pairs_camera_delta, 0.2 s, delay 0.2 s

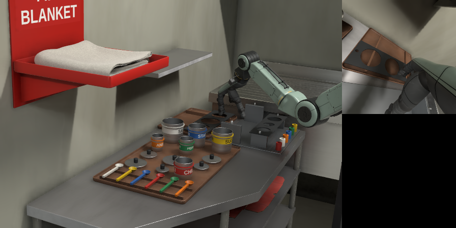R 258 -7 2195, 18 93 32, -61 -14 78, 109, tips 19 -9 148, 30 116 152, 8 121 150, -13 48 80. Base. Camera 716, 5 -95 -30

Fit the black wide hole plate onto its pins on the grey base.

position x=-44 y=-1 z=+24 rotation rx=-1.7 ry=-15.4 rz=+3.1 grip=+1 thumb thumb_x=+0 thumb_y=+0 thumb_z=+0 index index_x=+0 index_y=+6 index_z=-2 middle middle_x=+0 middle_y=+0 middle_z=+0 ring ring_x=+0 ring_y=+0 ring_z=+0 | base forward=+0 left=+0 turn_left=+0.0
